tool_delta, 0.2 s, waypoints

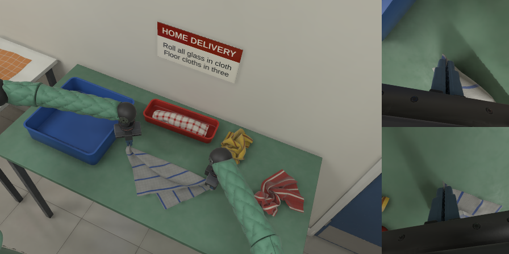R 190 1182 638, 0 100 0, -47 0 -88, 2. L -188 1181 841, 0 100 0, 98 0 21, 2. Camera 2140, 6 78 63, 100 -8 0

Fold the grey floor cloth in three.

R499481516500500500501 L515512517500500500501
